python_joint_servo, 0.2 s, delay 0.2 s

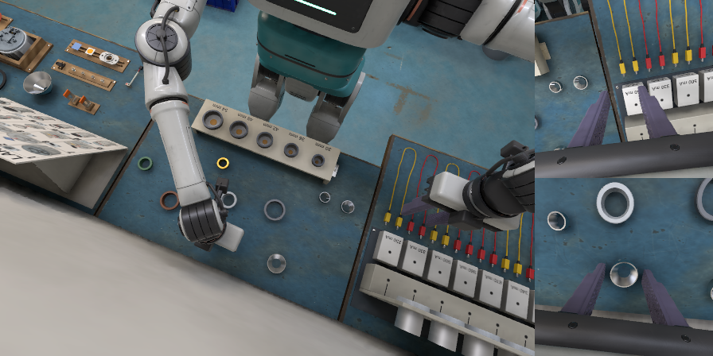R joints 86 -5 -104 37 -83 77 -138, 597 -12 19, 4 0 -100, 0 100 0, 58. L joints 122 78 -114 114 -82 94 -145, 381 385 163, 1 0 -100, 1 100 0, 45. Torso joints 336. Base. Camera 600 97 720, -27 -8 -96, -41 91 4
right.servo_j([1.499, -0.089, -1.810, 0.650, -1.453, 1.348, -2.401])
right.gripper.move(0.058)
left.servo_j([2.125, 1.362, -1.984, 1.997, -1.423, 1.642, -2.533])
left.gripper.move(0.045)
torso.move(0.336)
base.move(0.000, 0.000, 0.000)

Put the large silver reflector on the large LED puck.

right.gripper.move(0.036)
